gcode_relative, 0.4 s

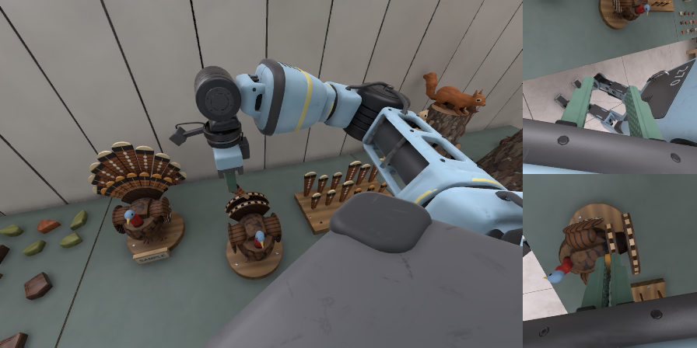R 443 -213 257, -1 -1 -100, 91 -42 0, 5. L 329 257 410, 0 -70 -71, -72 -49 48, 37. Base. Head -40 42. Camera 146 -53 583, 57 -48 -66, -64 -77 0

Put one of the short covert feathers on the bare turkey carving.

T1 G91 G1 X17.2 Y33.9 Z-9.6 A-4.8 B2.2 C-0.2 S0.0
